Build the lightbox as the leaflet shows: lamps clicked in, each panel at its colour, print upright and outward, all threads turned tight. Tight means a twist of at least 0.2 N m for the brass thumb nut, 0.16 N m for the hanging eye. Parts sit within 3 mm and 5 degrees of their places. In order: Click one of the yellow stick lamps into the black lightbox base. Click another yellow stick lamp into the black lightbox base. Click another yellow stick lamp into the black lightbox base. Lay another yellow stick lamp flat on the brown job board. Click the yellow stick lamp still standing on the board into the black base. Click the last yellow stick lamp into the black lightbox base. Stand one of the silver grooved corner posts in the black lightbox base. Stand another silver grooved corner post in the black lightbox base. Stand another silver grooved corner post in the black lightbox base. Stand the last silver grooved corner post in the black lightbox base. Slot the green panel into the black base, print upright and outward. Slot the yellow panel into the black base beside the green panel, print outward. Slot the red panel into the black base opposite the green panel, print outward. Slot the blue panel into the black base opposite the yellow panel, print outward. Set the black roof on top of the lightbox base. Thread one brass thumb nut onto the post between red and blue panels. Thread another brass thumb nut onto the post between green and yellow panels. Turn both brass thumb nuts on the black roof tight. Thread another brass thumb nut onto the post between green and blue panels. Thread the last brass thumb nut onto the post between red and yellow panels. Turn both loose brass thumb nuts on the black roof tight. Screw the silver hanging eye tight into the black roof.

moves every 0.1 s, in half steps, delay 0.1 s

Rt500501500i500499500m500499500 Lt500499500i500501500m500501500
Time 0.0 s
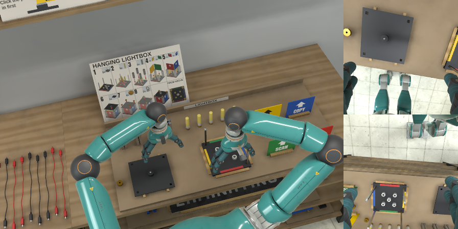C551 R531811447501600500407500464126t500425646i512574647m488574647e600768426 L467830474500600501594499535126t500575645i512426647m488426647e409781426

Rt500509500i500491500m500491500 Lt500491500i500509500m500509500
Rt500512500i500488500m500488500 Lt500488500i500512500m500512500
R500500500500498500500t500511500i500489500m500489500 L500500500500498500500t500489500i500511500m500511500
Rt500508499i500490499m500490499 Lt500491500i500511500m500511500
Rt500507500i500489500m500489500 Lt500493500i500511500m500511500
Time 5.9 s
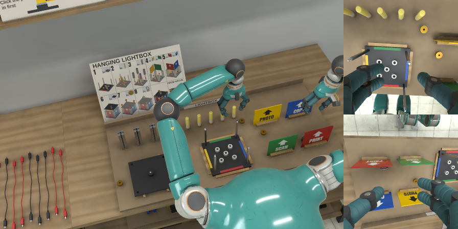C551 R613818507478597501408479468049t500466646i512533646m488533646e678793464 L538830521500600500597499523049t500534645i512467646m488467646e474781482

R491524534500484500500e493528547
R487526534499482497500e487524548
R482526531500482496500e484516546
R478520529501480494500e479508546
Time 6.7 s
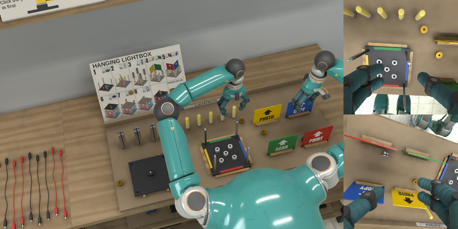C551 R606826519486599497418487444049t500466646i512533646m488533646e671797483 L538830521500600501597499523049t500534645i512467646m488467646e474781482

R483506518504484489500e475486527
R485504514504488489500e478486522
R488504512504490489500e480486518
R489502510503490490500e482486515
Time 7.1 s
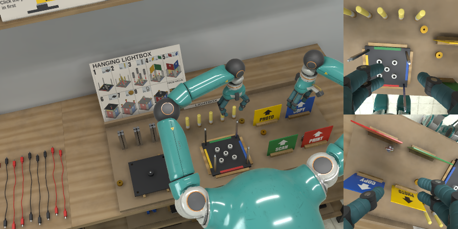C551 R603827523495600498423495436049t500466646i512533646m488533646e666794488 L538830521500600500597499523049t500534645i512467646m488467646e474781482

R490500508502492492500e487488511
R494500506503496495500e488492509
R497500505502498497500e493492503
R499500502501498498500e497496501
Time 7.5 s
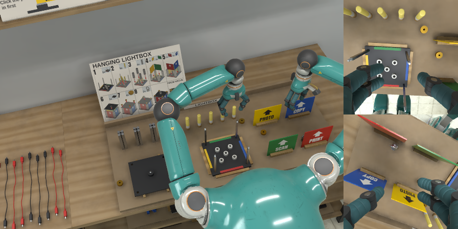C551 R602827524500600500426500433049t500466646i512533646m488533646e664792490 L538830521500600500597499523049t500534645i512467646m488467646e474781482

hold
hold
hold
L490512513500484500500t500495500i500505500m500505500
L476526528500468500500
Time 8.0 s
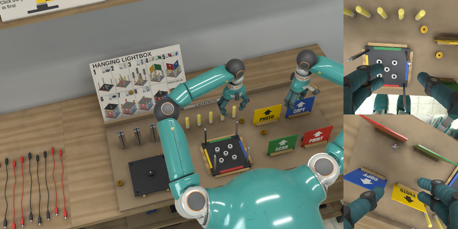C551 R601827524500600500426500433049t500466646i512533646m488533646e664792490 L538830521500600500597499523049t500534645i512467646m488467646e474781482

L462542545500450500500
L453552556500436500500i500501500m500501500
L450558561500430500500t500491498i500506499m500506499
L449558562500428500500t500497500i500502500m500502500
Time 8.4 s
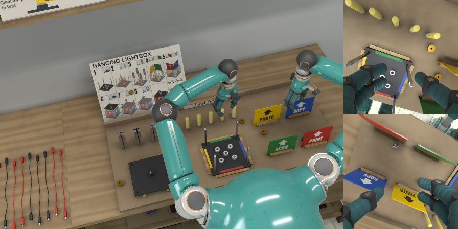C551 R601827524500600500426500433049t500466646i512533646m488533646e664792490 L529840531500600500580500560040t500529645i512472646m488472646e471787484

L450558561502430501500t500492498i500507499m500507499
L452554557502434501500t500503501i500499501m500499501
L463542546502448501500
L474530531500464500500
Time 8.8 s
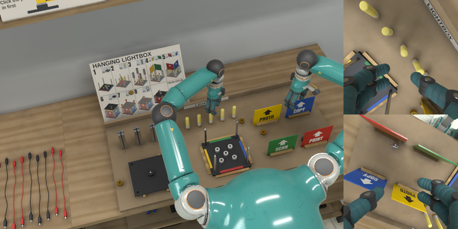C551 R601827524500600500426500433049t500466646i512533646m488533646e664792490 L519851544500600500541500591031t500524645i512476646m488476646e471793486

L488514516500480500500i500499500m500499500
L495504504
L500500500
hold
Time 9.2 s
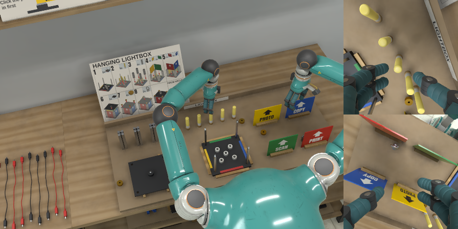C551 R601827524500600500426500433049t500466646i512533646m488533646e664792490 L517854547500600500529500596036t500527645i512474647m488474647e472794487

L501502498t500496500i500504500m500504500
L501514498t500495500i500505500m500505500e499496497
L500526496502500501500i500505500m500505500e496502500
L502532497t500495500i500505500m500505500e493510500
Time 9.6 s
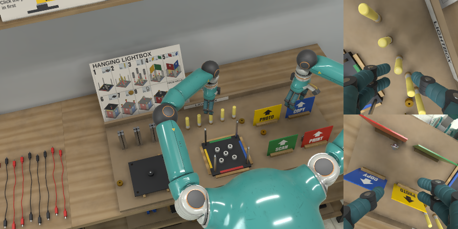C551 R601827524500600500426500433049t500466646i512533646m488533646e664792490 L517857547500600501529499596028t500523645i512478647m488478647e471794487

L502534497t500495500i500505500m500505500
L501530498t500495500i500505500m500505500
L500524500t500495500i500505500m500505500
L500514500t500495500i500505500m500505500
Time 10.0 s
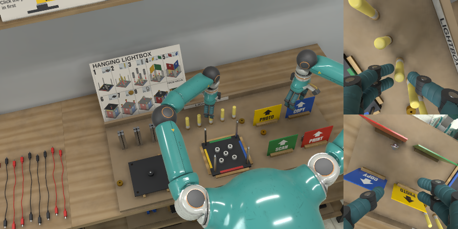C551 R601827524500600500426500433049t500466646i512533646m488533646e664792490 L517863546500600501529499596018t500518645i512483647m488483647e471797487

Lt500495500i500505500m500505500
Lt500495500i500505500m500505500
Lt500495500i500505500m500505500
Lt500501500i500506500m500506500
Lt500496498i500503498m500503498
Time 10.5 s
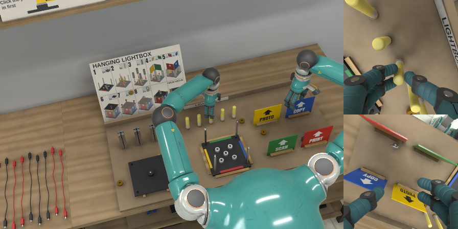C551 R601827524500600500426500433049t500466646i512533646m488533646e664792490 L517864546500600501529499596007t500513646i512488647m488488647e471797488

L500496500t500490496i500507497m500506497
L503480490t500483492i500509495m500509495
L508464475
L519470437i500511495m500511495
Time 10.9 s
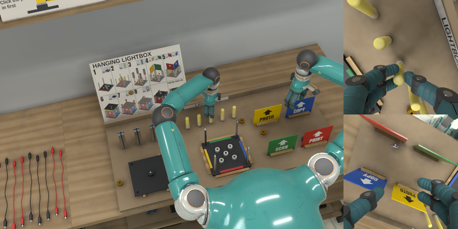C551 R601827524500600500426500433049t500466646i512533646m488533646e664792490 L517861545500600501529499596004t500511645i512489647m488490646e469795486

L528484403497498501500i500512495
L534490385t500487494
L537490384495500501500e480462474
L537492384
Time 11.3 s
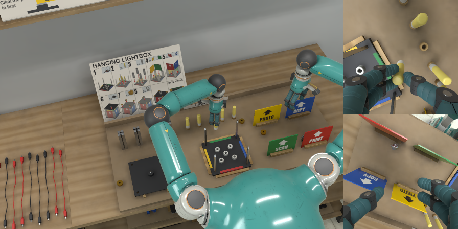C551 R601827524500600500426500433049t500466646i512533646m488533646e664792490 L523857524500600500529500596004t500511645i512489646m488490646e463787481

L532492391
L525494412497500501500
L518496439
L511498469496500500500
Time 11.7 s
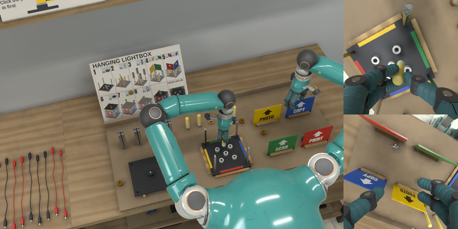C551 R601827524500600500426500433049t500466646i512533646m488533646e664792490 L530856503499600499529502596004t500511645i512489646m488490646e462782478

L503498490
hold
hold
L501502503497500501500
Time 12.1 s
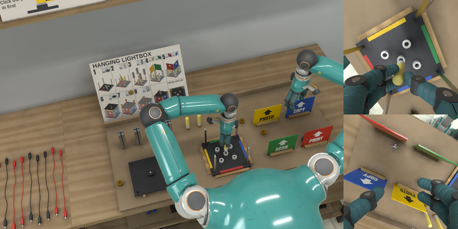C551 R601827524500600500426500433049t500466646i512533646m488533646e664792490 L530856501499600497529503596004t500511645i512490646m488490646e462782478

L501504503495500501500
L501510503495500501500
L499514502
L500516500
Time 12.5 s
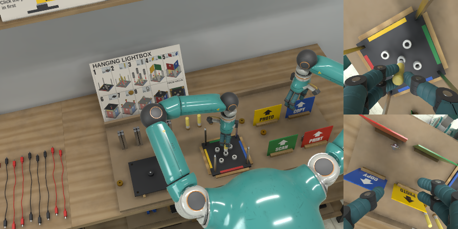C551 R601827524500600500426500433049t500466646i512533646m488533646e664792490 L530857501498600494529506596004t500511645i512490646m488490646e463784479

L500516500
L500516500
L500516500
L500514500
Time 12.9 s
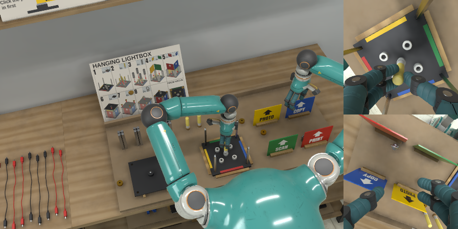C551 R601827524500600500426500433049t500466646i512533646m488533646e664792490 L530860501498600494529506596004t500511645i512490646m488490646e463785480

L500514500
L500518500
L498522499
hold
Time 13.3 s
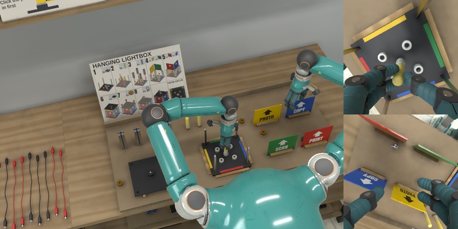C551 R601827524500600500426500433049t500466646i512533646m488533646e664792490 L531862501498600495529506596003t500510644i512490646m488490646e463786480

hold
L498512499
L498506499
L498500499e504492498
L498496499
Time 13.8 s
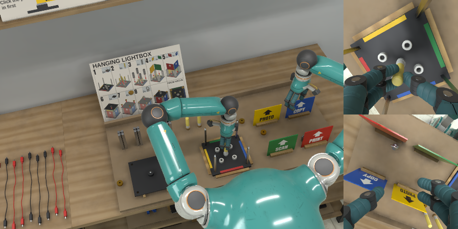C551 R601827524500600500426500433049t500466646i512533646m488533646e664792490 L531862501498600494529506596003t500510644i512490646m488490646e463786480

L498496499
hold
hold
L499496502500498500500t500493497i500506498m500505498
Lt500499500i500501500m500501500
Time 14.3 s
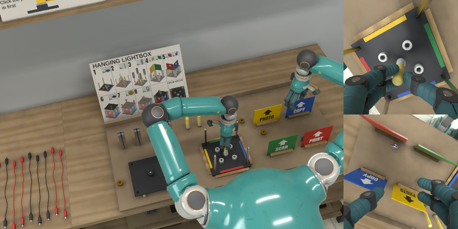C551 R602827524500600500426500433049t500466646i512533646m488533646e664792490 L531861501498600494528506596004t500511644i512489647m488490646e463785480

Lt500502500i500499500m500499500
L498494499t500503500i500497500m500498500
L496474502500502500500t500504499i500496499m500496499
L494450510t500508500i500491499m500492499
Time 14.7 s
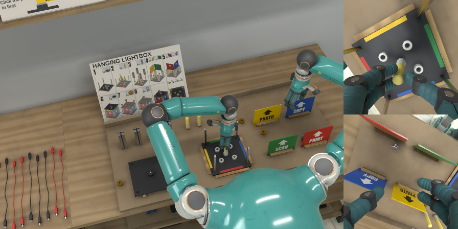C551 R601827524500600500426500433049t500466646i512533646m488533646e664792490 L530859501498600494529506596010t500514645i512487647m488486647e463784479

L477438538t500513501i500487500m500486499
L459438564503500499500t500511501
L447442580504500498500m500492500
L443452587504500498500t500503500m500498501
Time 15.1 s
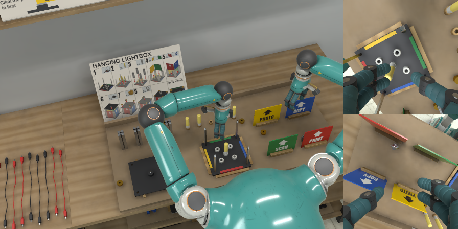C551 R601827524500600500426500433049t500466646i512533646m488533646e664792490 L523846513499600496529504596034t500526645i512475647m488474646e460782476

L441486591504500500500e497512505
L440522592504500500500e499526513
L443544587504500500500e500536519
L446550582505500499500e502538520
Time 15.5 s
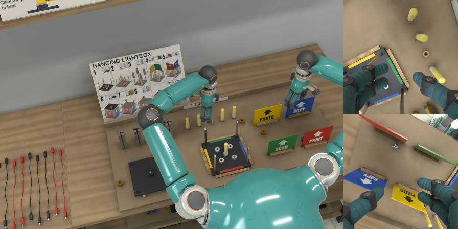C551 R601827524500600500426500433049t500466646i512533646m488533646e664792490 L510848533500600498529502596036t500527645i512474647m488474647e459787479

L458540566
L472528544504502500500
L485514521
L496506507502500501500
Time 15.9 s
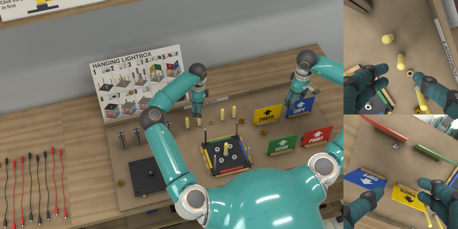C551 R601827524500600500426500433049t500466646i512533646m488533646e664792490 L503854543500600500530500595036t500527645i512474647m488474647e460792482

hold
hold
L500514500t500496500i500505500m500505500
L500528500t500495500m500506500
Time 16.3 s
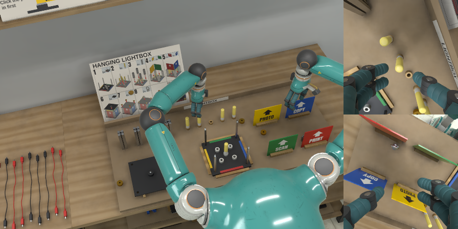C551 R601827524500600500426500433049t500466646i512533646m488533646e664792490 L503855543500600501529499596035t500526645i512474647m488475647e460793482

L501536498i500505500
L501532498t500495500i500505500m500506500
L500530500t500495500i500505500m500506500
L500524500i500505500m500506500
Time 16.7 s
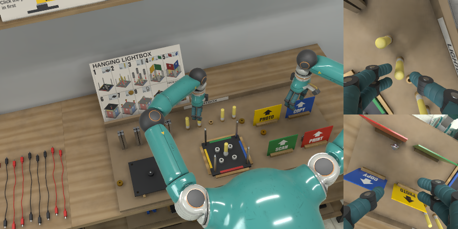C551 R601827524500600500426500433049t500466646i512533646m488533646e664792490 L503862543500600500529500596022t500520645i512481647m488482647e460796483

L500514500t500496500i500505500m500506500
L500504500t500496500i500505500m500506500
Lt500496500i500505500m500506500
Lt500496501i500506500m500506500
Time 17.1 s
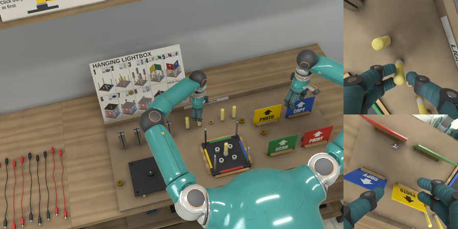C551 R601827524500600500426500433049t500466646i512533646m488533646e664792490 L504864543500600501529499596011t500515645i512486647m488488647e459797483

Lt500496500i500506499m500506499
Lt500501500i500506500m500501499
L500500500500498500500t500496498i500503499m500504498
L500496500t500490496i500506497m500507497
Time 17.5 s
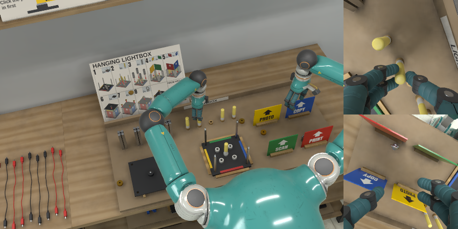C551 R601827524500600500426500433049t500466646i512533646m488533646e664792490 L504864543500600501529499596008t500515646i512490647m488491647e459797483

L502478497t500486495i500506497m500509497
L507458488t500488495i500507497m500508497
L520444463i500508497
L532440435
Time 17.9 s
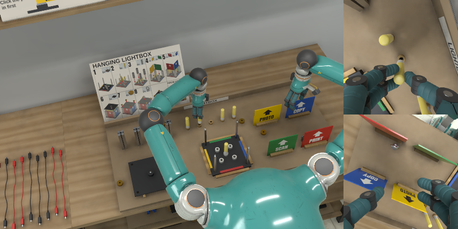C551 R601827524500600500426500433049t500466646i512533646m488533646e664792490 L506856540500600501529499596005t500512645i512490647m488492647e458792481

L538438420497500501500
L543440416i500509496m500509496e495452474
L546454411495500501500t500488495i500510496m500510496e497458475
L545474410t500487494i500511495m500511495e498468480
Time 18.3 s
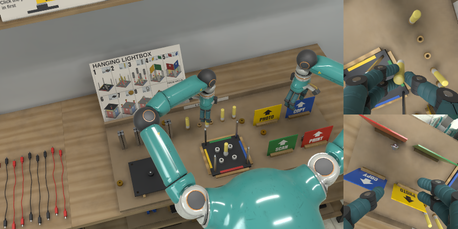C551 R601827524500600500426500433049t500466646i512533646m488533646e664792490 L514844522499600500529501596004t500512645i512490647m488492647e456783475

L539520423t500486494i500512495m500512495e498490492
L532556440497500501500e500508504
L520564458496500500500e501516510
L513546475
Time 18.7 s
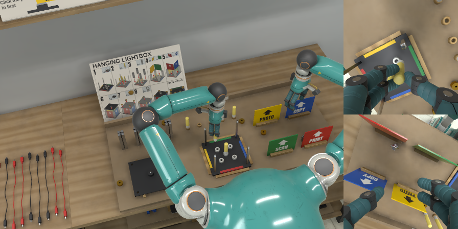C551 R601827524500600500426500433049t500466646i512533646m488533646e664792490 L521852508499600498529502596003t500512645i512490647m488493646e456782475

L505526487
hold
hold
hold
L500504500
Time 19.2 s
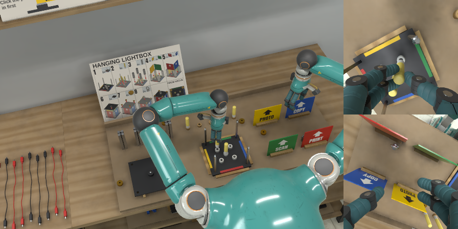C551 R601827524500600500426500433049t500466646i512533646m488533646e664792490 L522855506499600497529503596003t500512645i512490647m488493646e456784475

L500510500
L500516500
L500518500
L500518500
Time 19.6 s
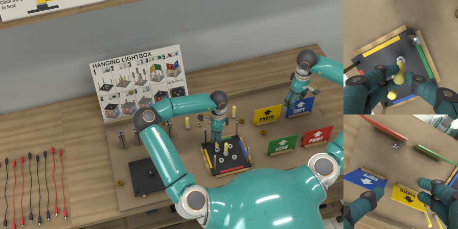C551 R601827524500600500426500433049t500466646i512533646m488533646e664792490 L522858506499600497529503596003t500512645i512490647m488493646e456785476

L500516500m500510496
L500516500
L500516500
L500516500
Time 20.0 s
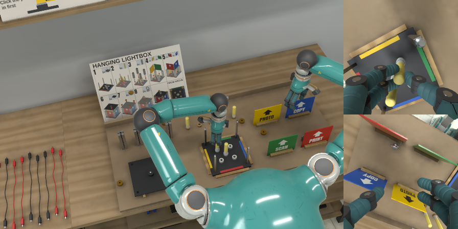C551 R601827524500600500426500433049t500466646i512533646m488533646e664792490 L522861506499600497529503596003t500512645i512490646m488493646e456786477

L498520499
hold
L497518501
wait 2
L498510499
L498504499
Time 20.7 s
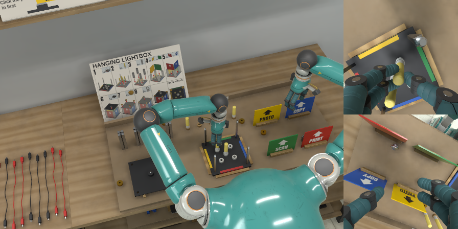C551 R602827524500600500426500433049t500466646i512533646m488533646e664792490 L522861506499600498529503596003t500511645i512490646m488493646e456787477

L497500501
L497494501
L498494499t500487494m500511495
hold
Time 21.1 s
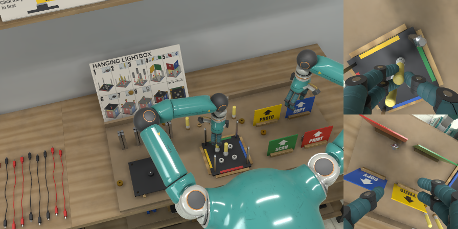C551 R602827524500600500426500433049t500466646i512533646m488533646e664792490 L522861506499600497529503596003t500512645i512490647m488493647e456786477

hold
Lt500493497i500506498m500505498
Lt500499500i500501500m500500501
Lt500502500i500498500m500498500
L499492502t500503500i500497500m500497500
L496472502t500503499i500496499m500496499
L493448508t500508500i500492499m500489499
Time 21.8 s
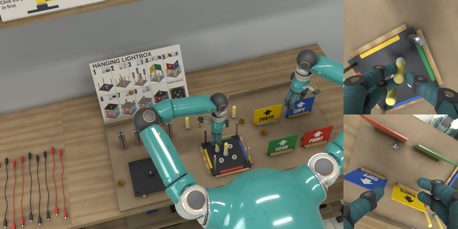C551 R601827524500600500426500433049t500466646i512533646m488533646e664792490 L522859506499600497529503596010t500515645i512486647m488489648e456785476

L479426523t500513500i500487499m500483498
L462420540t500510500i500489500m500485499
L443438559503500499500t500506500m500491500e485486482
L431468573t500502500e485502491
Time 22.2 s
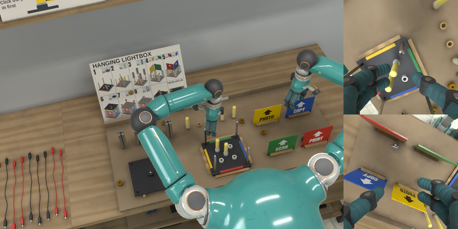C551 R601827524500600500426500433049t500466646i512533646m488533646e664792490 L514843515500600498529502596034t500526645i512475646m488474646e453781472

L425502579503502499500e483522501
L422530579e488530509
L426546577503500499500
L433550569504500500500
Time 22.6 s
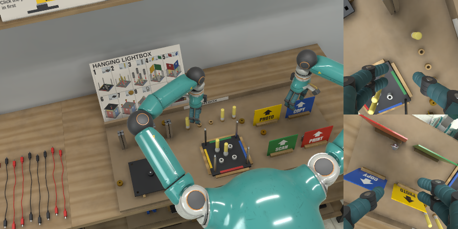C551 R601827524500600500426500433049t500466646i512533646m488533646e664792490 L498847532501600499529501596036t500527645i512474646m488473646e451787474

L448542555
L463530538
L481516519
hold
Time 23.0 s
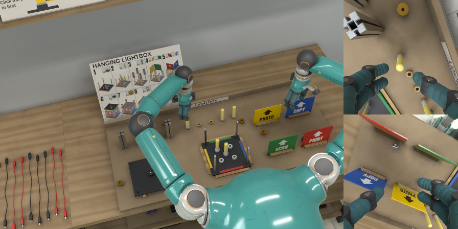C551 R601827524500600500426500433049t500466646i512533646m488533646e664792490 L489854541500600500529500596036t500527645i512474646m488473646e450793476

hold
hold
L503514499t500496500i500504500m500504500
L503526499i500505500
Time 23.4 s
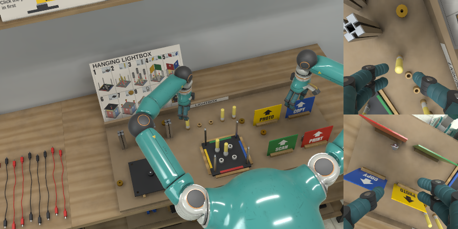C551 R601827524500600500426500433049t500466646i512533646m488533646e664792490 L490855540500600501529499596035t500526645i512475646m488474646e450793476

L504534498t500496500m500504500
L504534498t500496500i500505500m500504500
L501530498t500496500i500505500m500504500
L500524500t500496500m500504500
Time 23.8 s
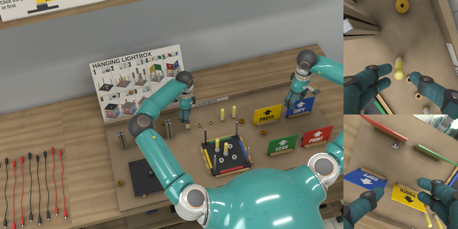C551 R601827524500600500426500433049t500466646i512533646m488533646e664792490 L490862540500600501529499596024t500521645i512481646m488479646e450796477

L500512500t500496500i500505500m500504500
L500504500t500496500i500505500m500504500
Lt500496500i500505500m500504500
Lt500496500i500505500m500504500
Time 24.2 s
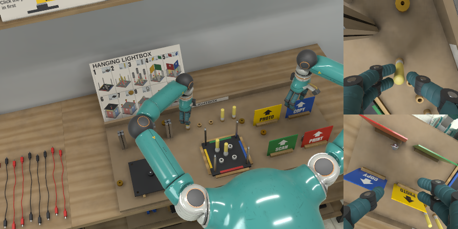C551 R601827524500600500426500433049t500466646i512533646m488533646e664792490 L490864540500600501529499596014t500516645i512486647m488483646e450797477

Lt500496500i500505500m500504500
Lt500496500i500505500m500504500
Lt500496500i500505500m500504500
L500500500502498501500t500501500i500500499m500505500
